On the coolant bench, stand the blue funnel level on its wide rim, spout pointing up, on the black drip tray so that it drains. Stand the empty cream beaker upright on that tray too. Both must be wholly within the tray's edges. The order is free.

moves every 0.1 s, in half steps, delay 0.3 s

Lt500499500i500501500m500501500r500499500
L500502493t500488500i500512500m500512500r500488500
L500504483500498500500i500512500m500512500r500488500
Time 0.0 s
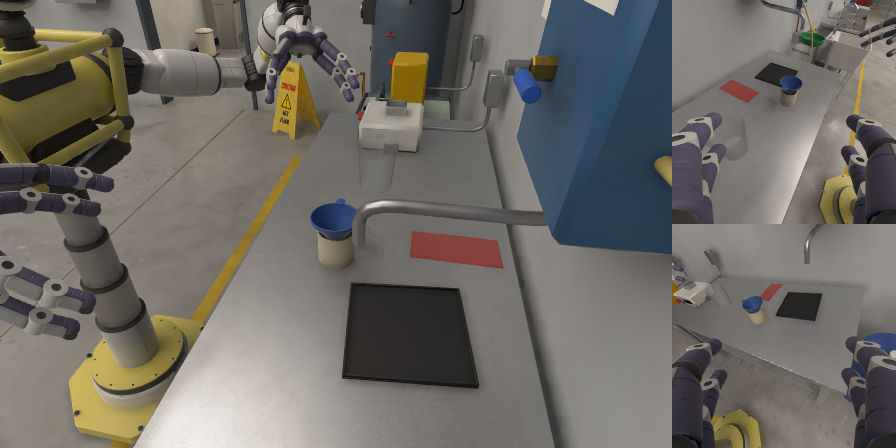C536 R406592367574560531526517405201t529383735i529616735m471616735r471384735e265623306 L481592541518557420404491472202t529617735i529383734m471383734r471617734e416619684

L504510465501494498500t500490500i500511500m500511500r500489500
L503514447503492500500t500494500i500511500m500511500r500489500
L504518425503490500500t500495500i500511500m500511500r500489500
L507522408501488498500t500494500i500511500m500511500r500489500
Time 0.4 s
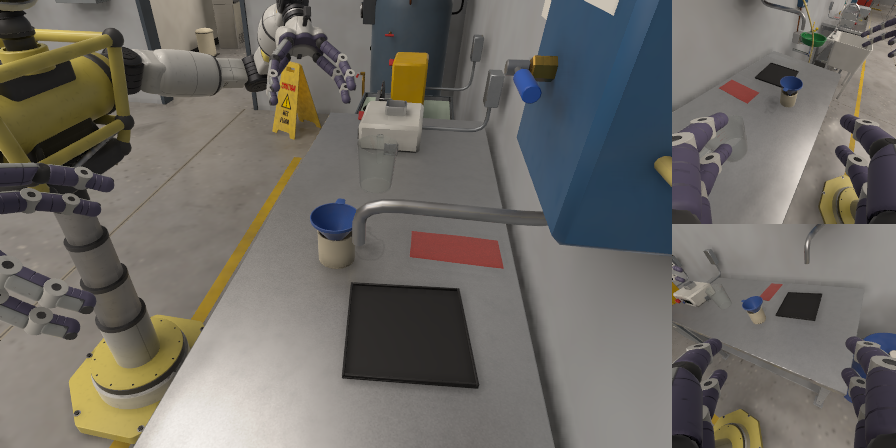C536 R406592367574560531526517405201t529383735i529616735m471616735r471384735e265623306 L482593539519557420405491471185t529605735i529395735m471395735r471605735e417620683

L507528395502486497500t500493500i500511500m500511500r500489500
L508528390502484497500t500492500i500504500m500504500r500496500
L508526390502484497500t500492500i500504500m500504500r500496500
L506526392502486497500t500492500i500503500m500503500r500497500
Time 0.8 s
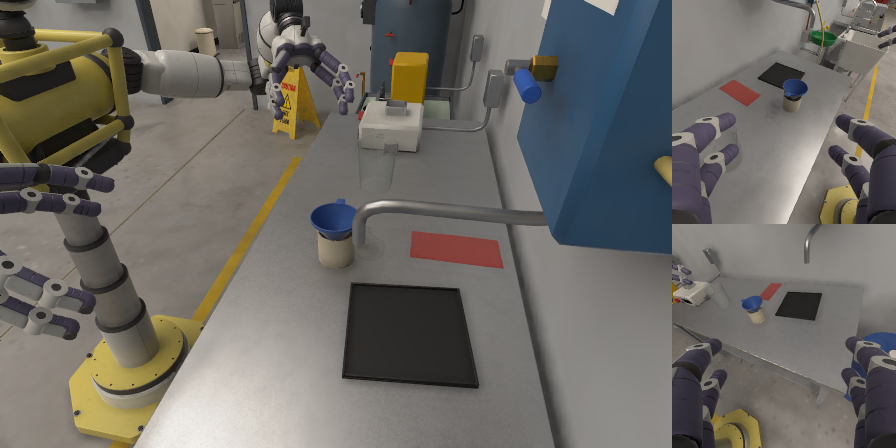C536 R406592367574560531526517405201t529383735i529616735m471616735r471384735e265622306 L483597522525559423407492463164t529598735i529408735m471408735r471592735e424620674

L505526394502486497500t500497501i500512501m500512501r500488501
L506528389502484497500t500498500i500502500m500502500r500498500
L508528390502484497500t500498500i500505500m500505500r500495500
L508526390501486496500t500487500i500515500m500515500r500485500
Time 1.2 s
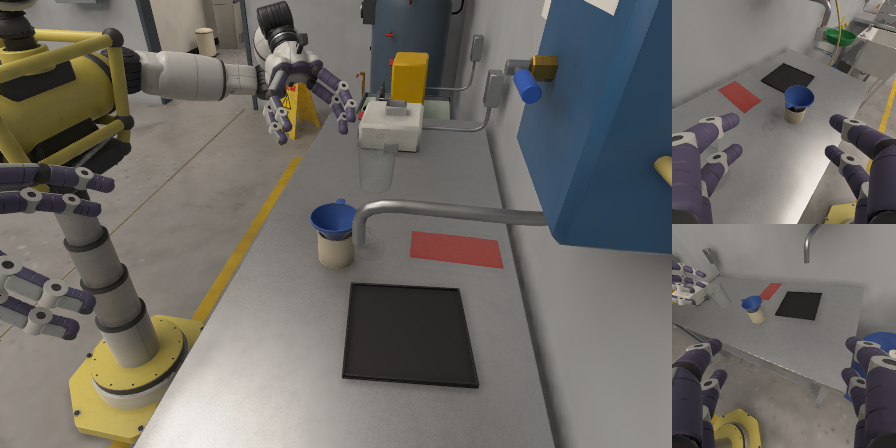C536 R406592367574560531526517405201t529383735i529616735m471616735r471384735e265622306 L485603499534561429412494453148t529587735i529414735m471414735r471586735e435620656

L508526393501486496500t500499499i500497499m500497499r500503499
L507528395502486497500
L505524404501486498500
L504520418500488497500r500505500
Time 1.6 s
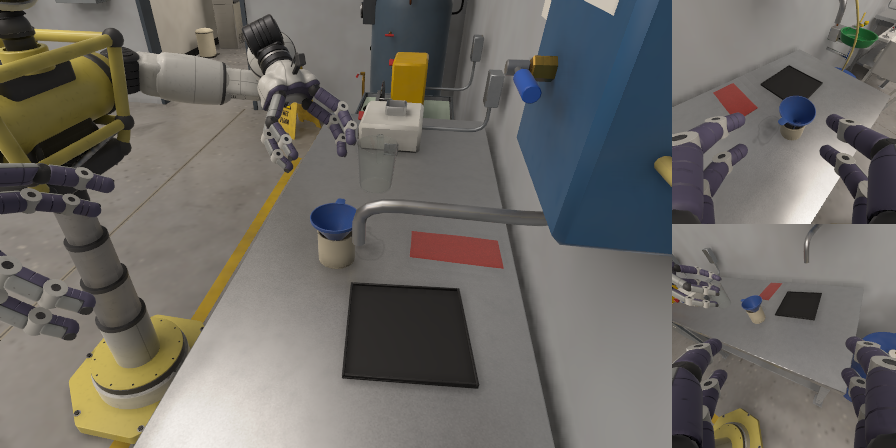C536 R406592367574560530526517405201t529383735i529616735m471616735r471384735e265622306 L488609476542563435418497443128t529580735i529426735m471426735r471574735e443619633

L505514441500492497500i500498500m500498500e504508438
L503510462500496497500
L502506481
L501502496498498499500
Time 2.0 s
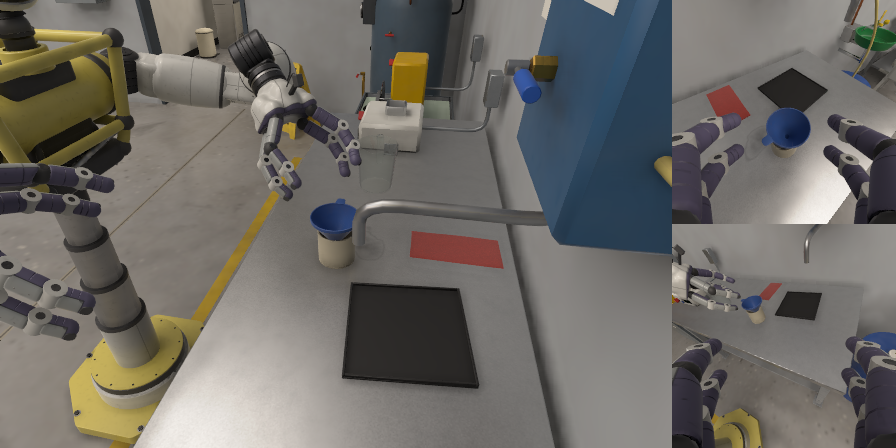C536 R406592367574560531526517405201t529383735i529616735m471616735r471384735e265622306 L489614457549564440423498436144t529585734i529416734m471416734r471585734e447618612

hold
hold
L501502498t500498500i500502500m500502500r500499500
L505506494t500494500i500506500m500506500r500495500
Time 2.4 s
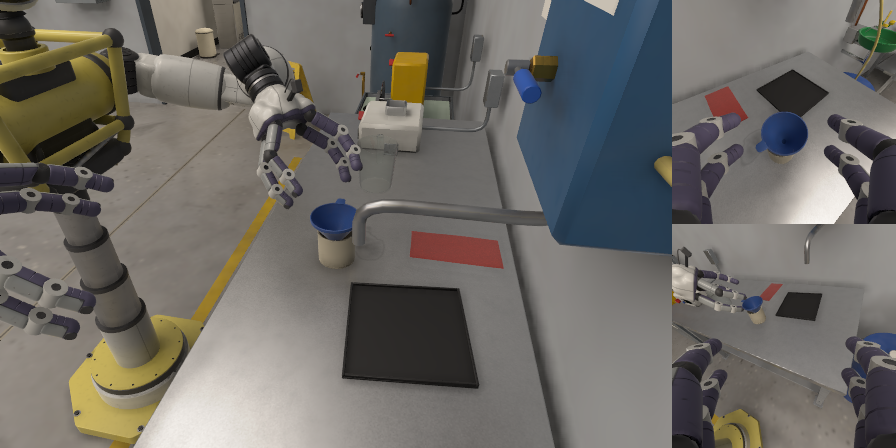C536 R406592367574560531526517405201t529383735i529616735m471616735r471384735e265623306 L489615453550563441425499434145t529585734i529415734m471415734r471586735e447619606

L508512489
L516520482i500506500m500506500r500495500
L522528474i500504500m500504500r500495500
L527534468498500499500
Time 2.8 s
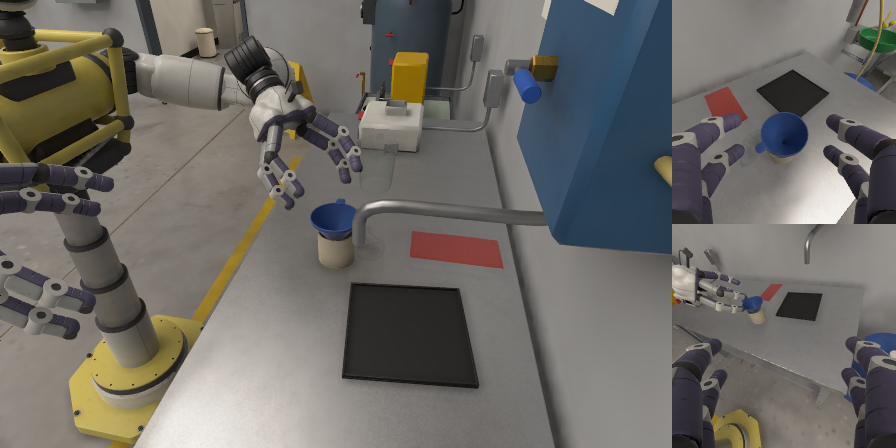C536 R406592367574560531526517405201t529383735i529616735m471616735r471384735e265623306 L490616452550563441425499434137t529581734i529418734m471418734r471583735e447619606

L531536466t500498500
L527532471t500500501i500503500m500503500r500497500
L520526477t500496500i500508500m500508500r500492500
L514518485t500499500i500503500m500503500r500497500
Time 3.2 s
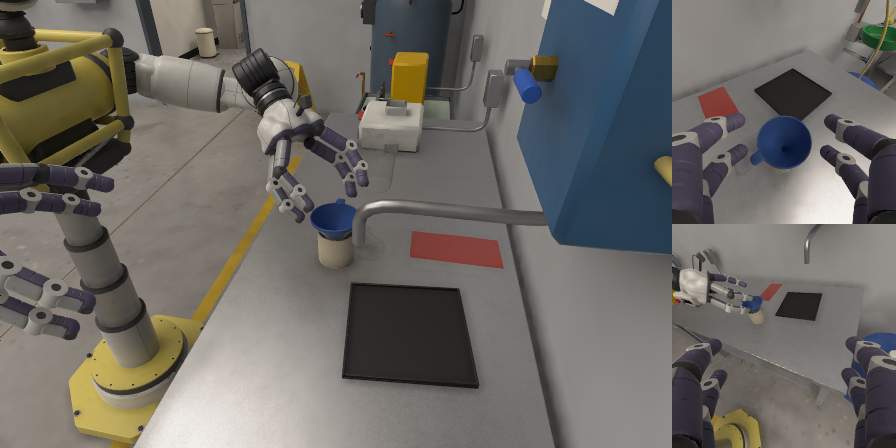C536 R406592367574560531526517405201t529383735i529616735m471616735r471384735e265623306 L495622446550563441424498434131t529579734i529423734m471423734r471578735e447621602

L509510492t500499500i500498500m500498500r500502500
L504504495
hold
hold
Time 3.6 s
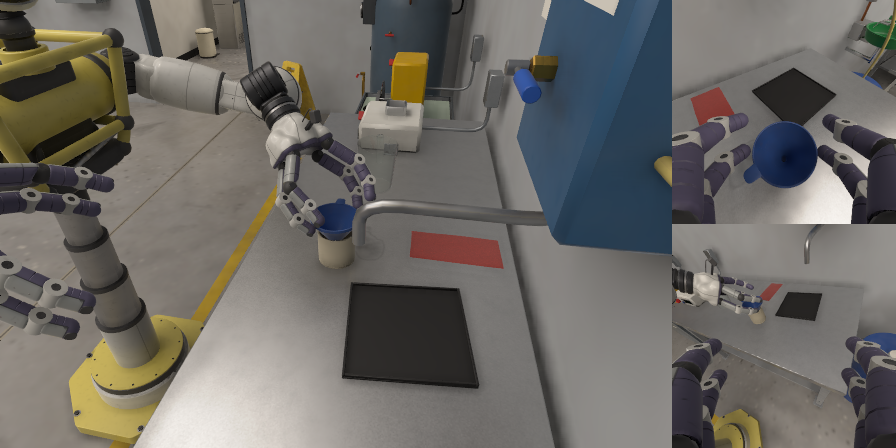C536 R406592367574560531526517405201t529383735i529616735m471616735r471384735e265623306 L499628442550563441425499434123t529576734i529428734m471428734r471573735e446623598

Lt500494500i500507500m500507500r500494500
Lt500488500i500513500m500513500r500488500
Lt500488500r500488500
Lt500489500i500512500m500512500r500488500
Lt500489500i500512500m500499500r500501500
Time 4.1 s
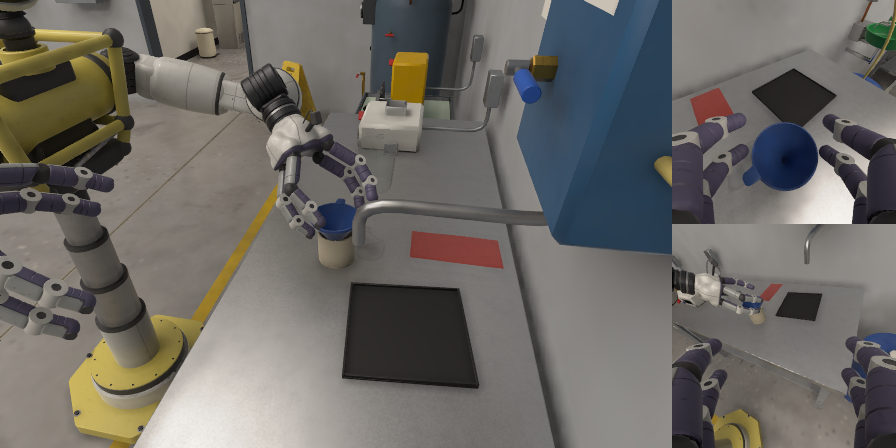C536 R406592367574560531526517405201t529383735i529616735m471616735r471384735e265623306 L499628441550563441425499434125t529576735i529425734m471425734r471576735e446624598

Lt500489500i500512500m500499500r500501500
Lt500488500i500511500
Lt500501500i500501500m500505500r500495500
Lt500501499i500502499m500510499r500490499
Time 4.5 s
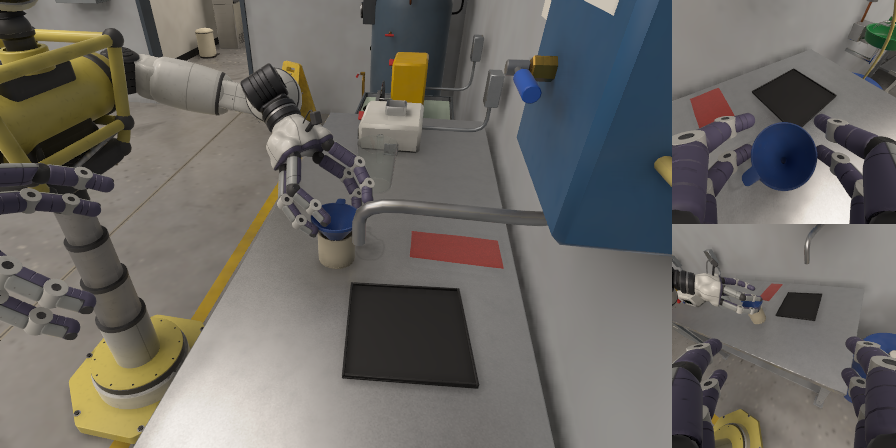C536 R406592367574560531526517405201t529383735i529616735m471616735r471384735e265623306 L499628441550563441425499434093t529560735i529441734m471434734r471568735e446624598

Lt500498498i500506498m500515499r500485499
Lt500494499i500509499m500516499r500484499
Li500507499m500515499r500485499
Lt500498500i500503500
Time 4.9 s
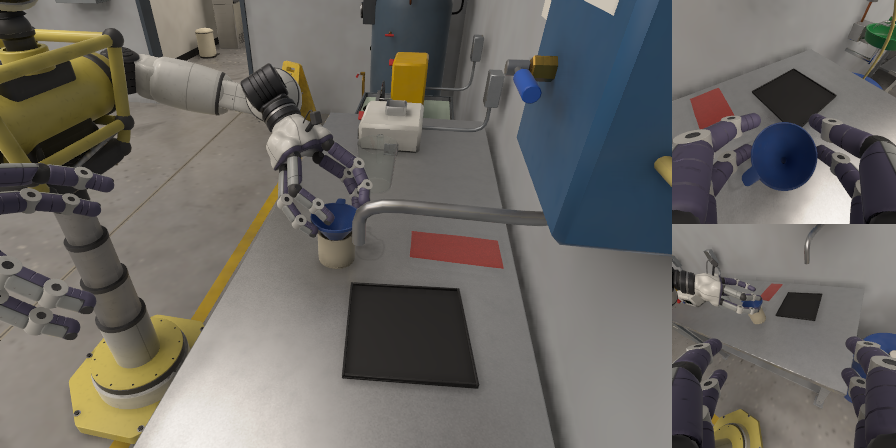C536 R406592367574560531526517405201t529383735i529616735m471616735r471384735e265623306 L499628441550563441425499434080t529554735i529448734m471434734r471568735e446624598

hold
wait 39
R507500508503504502500t500511500i500490500m500490500r500510500 L500488500
R514500515505506504500t500512500i500488500m500488500r500512500 L500476500
R517498518505506506500t500510500i500489500m500489500r500511500 L500470500
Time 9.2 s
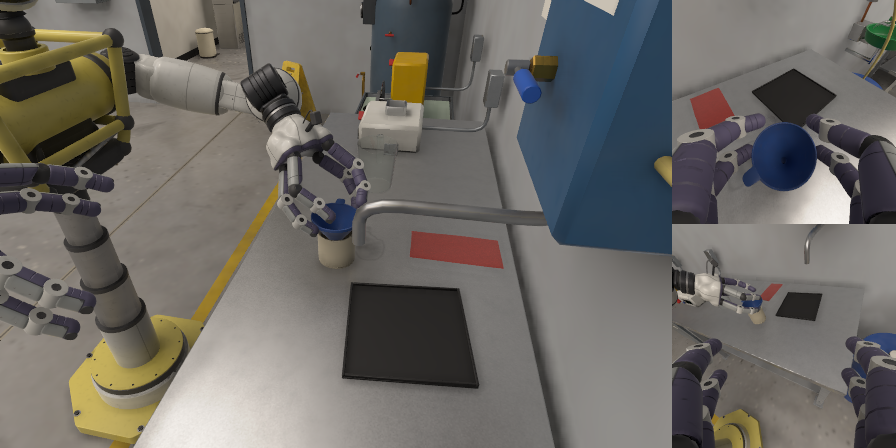C536 R406592367574560531526517405201t529383735i529616735m471616735r471384735e265623306 L499628441550563441425499434066t529548733i529457733m471436734r471566734e446624598

R515498516506508505500t500506499i500490499m500490499r500510499 L500472500
R516498515506508505500t500505500i500489500m500489500r500511500 L500472500
R515500516508506503500t500506500i500489500m500489500r500511500 L500470500
R515498516508506503500t500507500i500488500m500488500r500512500e524494498 L500472503
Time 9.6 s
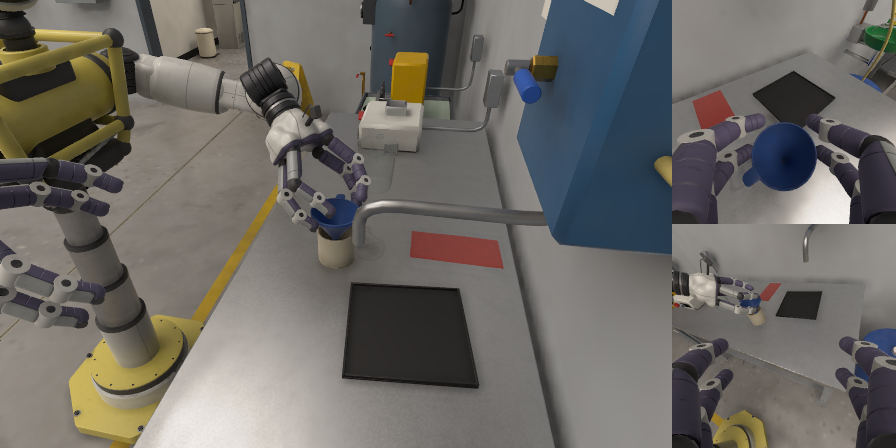C536 R408593369573562530522521405183t529395735i529604735m471604735r471396735e264615305 L499624441550563441425499434066t529548733i529457733m471436734r471566734e447621598

R518502519509508504500t500508500i500496500m500496500r500504500e553520500 L502470501
R525500524508510506500t500508500i500496500m500496500r500504500e571534499 L502466501
R525500527510510507500t500508500i500497500m500497500r500503500e583536503 L500460503497500500500
R526500525508510509500t500500501i500493500m500493500r500507500e586532505 L500460503
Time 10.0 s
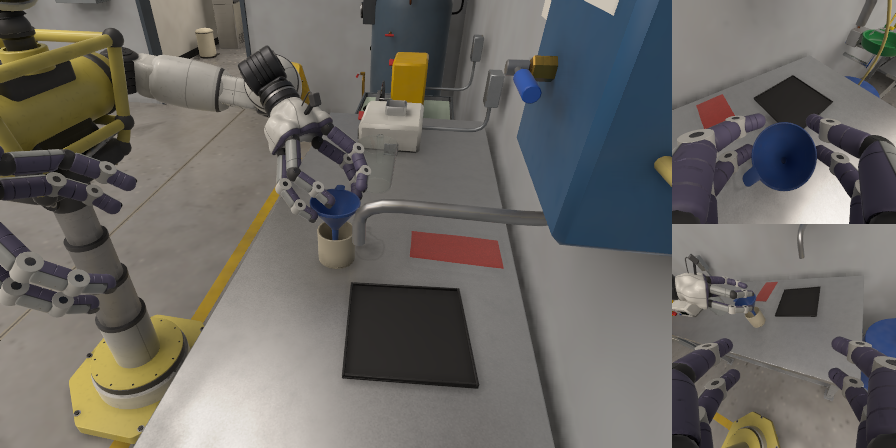C536 R411593372572563528515526405161t529403735i529591735m471591735r471409735e265607304 L499618442550563441425499434066t529548733i529457733m471436734r471566734e447618597

R528500526508512509500t500509501i500478500m500478500r500522500 L502462504496498502500
R537500538513516512500t500502500i500495500m500495500r500505500 L501462508491496506500
R545500549518520516500t500502499i500506500m500506500r500494500 L501466516484494511500e499512512
R553500555518524519500t500498499 L503484522478492513500e495536524
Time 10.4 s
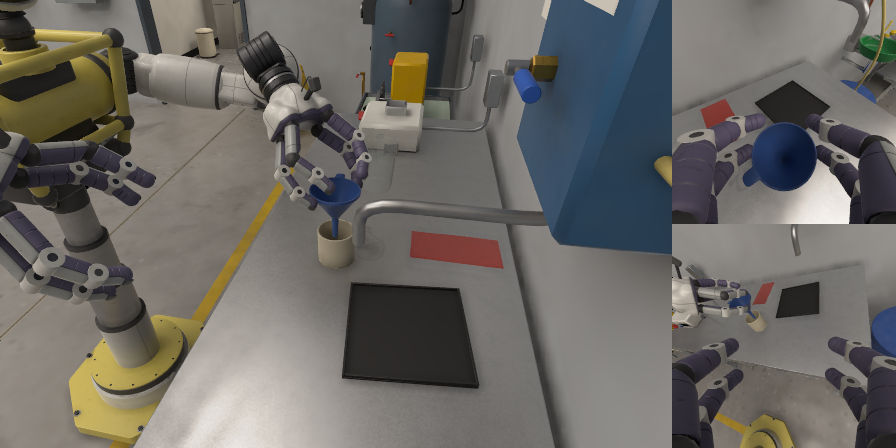C536 R417593377571565527506533406147t529412735i529585735m471585735r471415735e281613304 L499610442550562440425498434066t529548733i529457733m471436734r471566734e448613596

R555500554518524519500 L506502525472490517500e489560537
R555500557520524517500 L505510529468488519500
R555502557520526517500 L503514530468488519500
R555502557520526517500 L504516528468488519500
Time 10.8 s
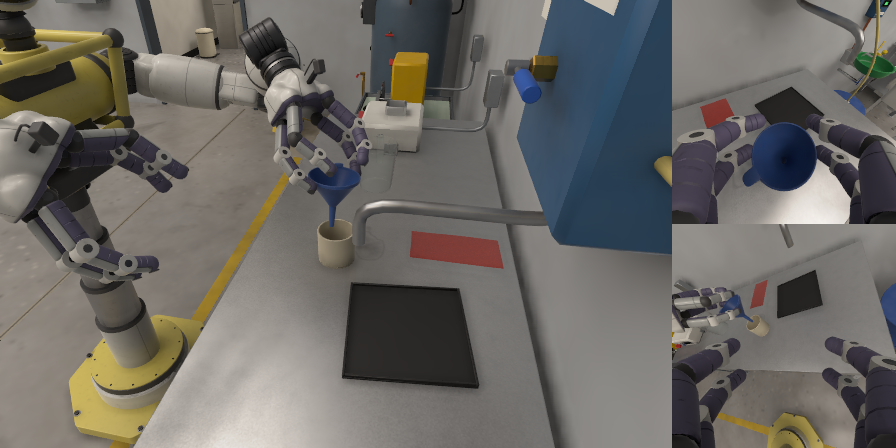C536 R426593387567570525487545411143t529415735i529583735m471583735r471417735e305616308 L500603445549560436428486432066t529548733i529457733m471436734r471566734e448615598

R555500557520524517500 L504516528468488519500
R556500555520524517500 L504514528468488519500
R555500554520524517500 L504514528468488519500
R553502555521526516500e562472534 L501514528468488519500
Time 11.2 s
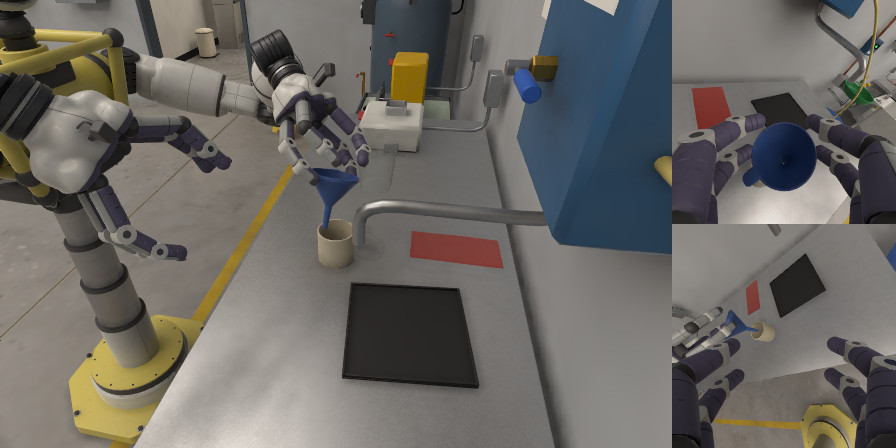C536 R437594399561575524464554424144t529415735i529585735m471585735r471415735e330613316 L500605450547552428439460432066t529548733i529457733m471436734r471566735e445629606

R555502557521526516500e551462529 L503516530468486519500
R555500554521524516500e553474535 L504516528470488517500
R554500551521524516500e559488545 L502514524470488517500
R556502552521524516500e560496550 L504514528470486520500
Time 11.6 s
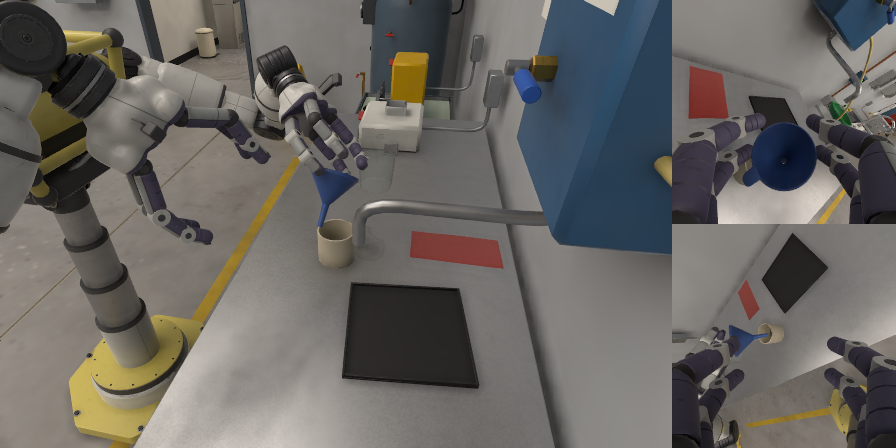C536 R449594411554580525442558442144t529415735i529585735m471585735r471415735e348609325 L501607456547541422453436439066t529548733i529457733m471436734r471566735e439644613

R555502554521524516500 L502516527470488520500
R555500554521526516500 L502514527468488519500
R556502555521526516500 L501516526470486517500
R555504554521526516500 L501514526470486517500
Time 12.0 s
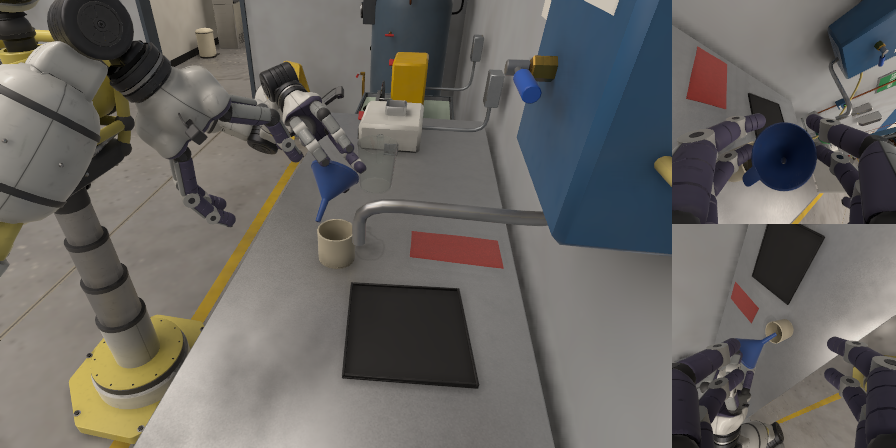C536 R461595422548583528425555464144t529415735i529585735m471585735r471415735e361604335 L502610462549530418470418451066t529548733i529457733m471436734r471566735e431659617

R555502554522526514500 L501514526470486517500
R555500554520526513500 L503514525470486520500
R553502553519524514500 L502514524471488518500
R549502547518522513500 L502512521474488515500
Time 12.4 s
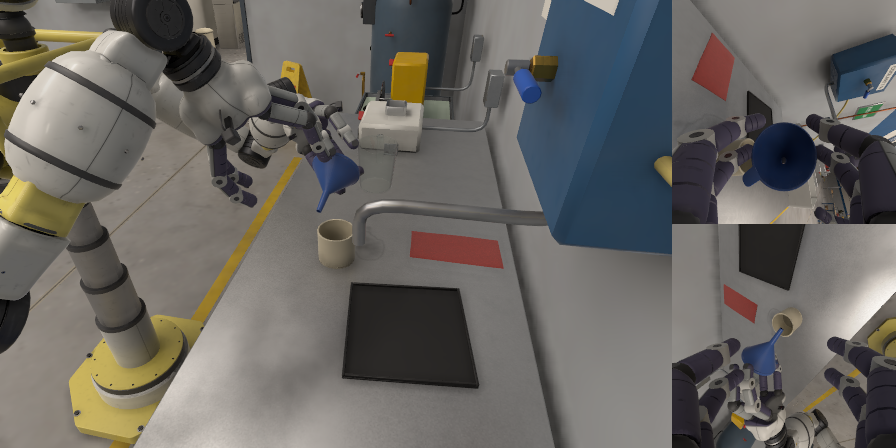C536 R472595434541585533412546488144t529415735i529585735m471585735r471415735e373602347 L502612468553519417486406470066t529548733i529457733m471436734r471566735e420674617

R545502544517522510500 L501512518478488513500
R534502531514518505500 L500506510483492510500
R521500518509510502500 L501504506491494506500
R510500507506504499500 L500502503496496502500
